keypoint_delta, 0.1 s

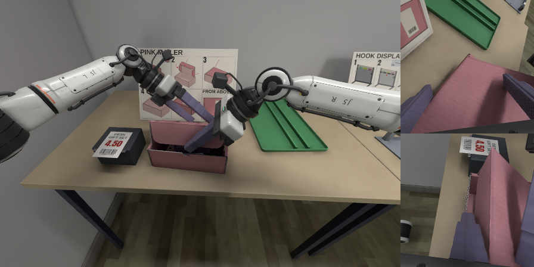R -28 322 325, -66 75 8, 12 0 99, 0. L -4 306 438, 72 70 -3, 47 -51 -72, 128. Base. Head 0 40. Camera 425, 0 64 77, 100 0 0

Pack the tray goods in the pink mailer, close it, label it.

R501498502498500497499500506 L501502499496507501500499497 B500500500
